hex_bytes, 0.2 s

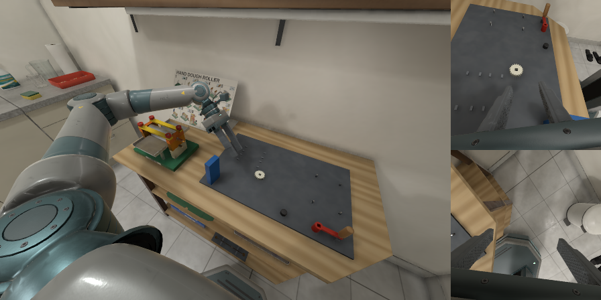R 559 362 9, 0 100 0, 29 0 -96, 128. L 43 424 432, 54 72 -44, -37 -27 -89, 52. Base. Head 29 44. Camera 547, 0 70 72, 100 0 0

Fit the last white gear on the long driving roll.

8058038038008008000008ED78CA5D7AD806A9C98A800800800800800
